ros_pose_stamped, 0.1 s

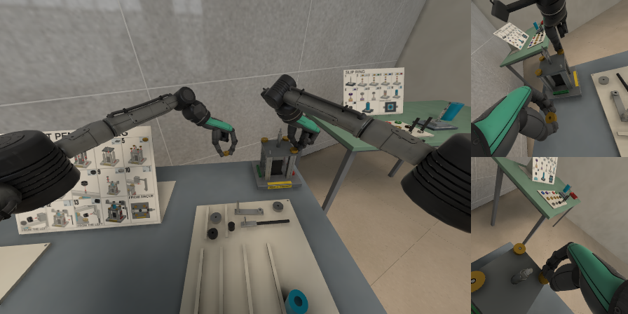R 685 -145 920, 0 0 -100, 43 -90 1, 0, tips 26 52 117, 21 57 124, 8 54 123, -10 43 56, -22 42 51. L 671 98 901, -13 -10 -99, -55 83 -1, 17, tips 14 -29 125, 23 -59 125, 6 -62 125, -10 -43 56, -22 -42 51. Base. Head 6 21. Camera 205 8 1208, 81 10 -57, 10 -99 -3
right_pose: {position: {x: 0.6848, y: -0.1450, z: 0.9197}, orientation: {x: 0.976, y: 0.219, z: 0.002, w: 0.003}}
right_gripper: {position: 0.0000}
right_thumb: {thumb_x: 0.0259, thumb_y: 0.0524, thumb_z: 0.1170}
right_index: {index_x: 0.0214, index_y: 0.0569, index_z: 0.1240}
right_middle: {middle_x: 0.0082, middle_y: 0.0544, middle_z: 0.1226}
right_ring: {ring_x: -0.0104, ring_y: 0.0428, ring_z: 0.0559}
right_little: {little_x: -0.0219, little_y: 0.0418, little_z: 0.0511}
left_pose: {position: {x: 0.6710, y: 0.0980, z: 0.9007}, orientation: {x: 0.288, y: -0.954, z: 0.027, w: 0.078}}
left_gripper: {position: 0.0166}
left_thumb: {thumb_x: 0.0143, thumb_y: -0.0290, thumb_z: 0.1247}
left_index: {index_x: 0.0233, index_y: -0.0591, index_z: 0.1250}
left_middle: {middle_x: 0.0056, middle_y: -0.0620, middle_z: 0.1251}
left_ring: {ring_x: -0.0101, ring_y: -0.0434, ring_z: 0.0556}
left_little: {little_x: -0.0219, little_y: -0.0415, little_z: 0.0505}
base: {forward: 0.0000, left: 0.0000, turn_left: 0.000}
head: {pan: 0.107, tilt: 0.362}

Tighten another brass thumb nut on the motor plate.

right_pose: {position: {x: 0.6828, y: -0.1399, z: 0.9207}, orientation: {x: 0.975, y: 0.222, z: -0.001, w: 0.001}}
right_gripper: {position: 0.0005}
right_thumb: {thumb_x: 0.0206, thumb_y: 0.0696, thumb_z: 0.1070}
right_index: {index_x: 0.0202, index_y: 0.0398, index_z: 0.1170}
right_middle: {middle_x: 0.0052, middle_y: 0.0417, middle_z: 0.1150}
right_ring: {ring_x: -0.0102, ring_y: 0.0423, ring_z: 0.0560}
right_little: {little_x: -0.0213, little_y: 0.0410, little_z: 0.0514}
left_pose: {position: {x: 0.6701, y: 0.0996, z: 0.9014}, orientation: {x: 0.288, y: -0.954, z: 0.029, w: 0.078}}
left_gripper: {position: 0.0016}
left_thumb: {thumb_x: 0.0139, thumb_y: -0.0411, thumb_z: 0.1217}
left_index: {index_x: 0.0227, index_y: -0.0559, index_z: 0.1240}
left_middle: {middle_x: 0.0054, middle_y: -0.0532, middle_z: 0.1213}
left_ring: {ring_x: -0.0103, ring_y: -0.0437, ring_z: 0.0554}
left_little: {little_x: -0.0213, little_y: -0.0410, little_z: 0.0509}
base: {forward: -0.0003, left: -0.0001, turn_left: 0.000}
